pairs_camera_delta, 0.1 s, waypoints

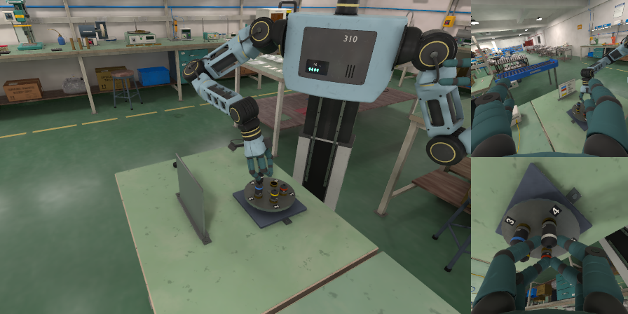R 95 54 878, 32 87 38, 34 -48 81, 18, tips 18 -17 131, 19 17 131, -19 7 127, -19 -5 127. L 449 -153 507, -100 5 1, -1 -37 93, 112, tips 19 66 131, 19 -66 131, -19 -66 131, -19 66 131. Base. Camera 596, 2 -86 -51

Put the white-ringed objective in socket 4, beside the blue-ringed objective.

R: position x=-2 y=+2 z=-2 rotation rx=-0.1 ry=+11.1 rz=+6.7 grip=-14 thumb thumb_x=+0 thumb_y=+10 thumb_z=-4 index index_x=+0 index_y=-17 index_z=-7 middle middle_x=+0 middle_y=-5 middle_z=-3 ring ring_x=+0 ring_y=+5 ring_z=-3 | L: position x=-1 y=+0 z=+0 | base forward=+0 left=+0 turn_left=+0.0
